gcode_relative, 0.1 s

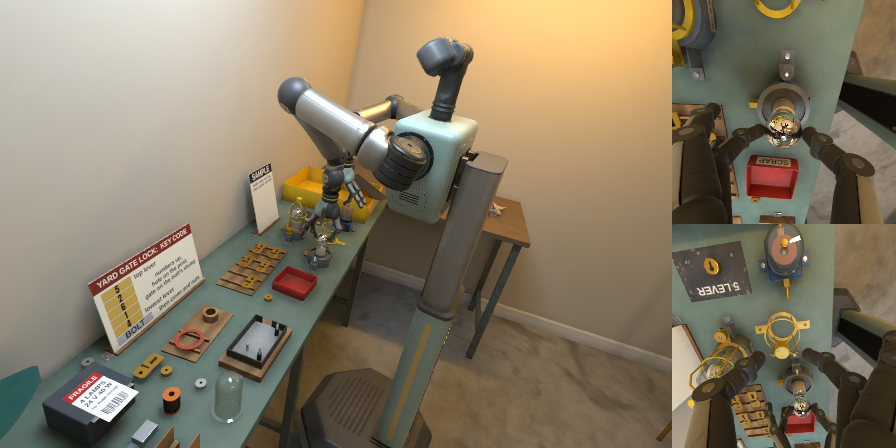R 400 -182 182, -1 0 -100, -99 -11 1, 42, tips 0 -31 145, 23 103 129, 0 29 146, -23 103 129. L 349 10 114, 0 0 -100, -99 -17 0, 42, tips 0 30 145, 23 -78 145, 0 -29 147, -23 -77 145. Base. Camera -190 1159 824, 35 -82 -46, -87 -47 16

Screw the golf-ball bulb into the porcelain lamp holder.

T1 G91 G1 X0.0 Y0.0 Z0.0 A0.0 B0.0 C0.0 S42.5
T2 G91 G1 X0.2 Y5.6 Z4.5 A0.0 B0.0 C1.8 S45.1
T2 M100 (thumb) 0.0 1.7 0.0
T2 M100 (index) 0.0 -0.9 -0.5
T2 M100 (middle) 0.0 -1.9 0.1
T2 M100 (ring) 0.0 -1.1 -0.6
